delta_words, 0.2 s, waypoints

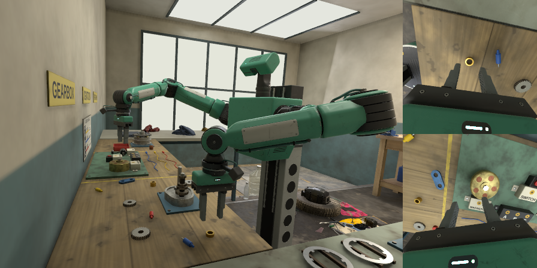R -375 189 1100, 0 100 0, -70 0 72, 50. L 43 296 594, 0 100 0, -93 0 -36, 40. Base. Camera 360, 1 12 99, 100 -5 0

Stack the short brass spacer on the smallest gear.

L down 10 away 1 B500500500
